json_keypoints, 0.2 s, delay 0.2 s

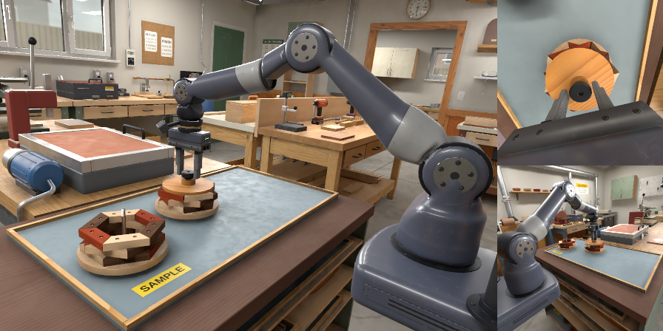R 673 114 1003, 1 -2 -100, 98 20 1, 47. Base. Camera -12 725 1286, 59 -76 -27, -78 -63 7
{"arm": {"points": [672.0, 116.0, 1122.7, 640.7, 107.3, 1002.4, 706.0, 121.0, 1002.9]}, "base": [0.0, 0.0, 0.000]}

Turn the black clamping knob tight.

{"arm": {"points": [671.5, 114.3, 1122.6, 658.7, 84.3, 1002.5, 688.3, 144.0, 1002.9]}, "base": [0.0, -0.2, 0.000]}
